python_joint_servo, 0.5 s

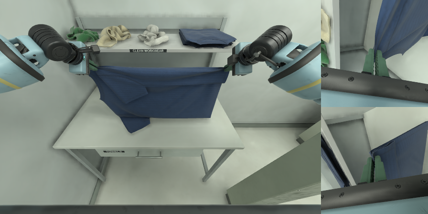R joints 97 48 -62 93 -127 76 -50, 656 -314 1180, 74 -2 -67, -67 -1 -74, 5. L joints 110 51 -82 93 61 -67 -44, 657 308 1183, 75 -1 -66, -66 0 -75, 5. Torso joints 486. Base. Head 0 43. Camera 137 0 1414, 73 0 -68, 0 -100 0
right.servo_j([1.687, 0.840, -1.083, 1.624, -2.210, 1.326, -0.867])
right.gripper.move(0.005)
left.servo_j([1.924, 0.888, -1.423, 1.624, 1.060, -1.162, -0.764])
left.gripper.move(0.005)
torso.move(0.486)
base.move(0.000, 0.000, 0.000)
head.move(-0.001, 0.750)

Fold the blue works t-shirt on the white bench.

right.servo_j([1.648, 0.769, -1.108, 1.476, -2.256, 1.219, -0.910])
right.gripper.move(0.003)
left.servo_j([1.858, 0.812, -1.436, 1.472, 1.024, -1.065, -0.808])
left.gripper.move(0.000)
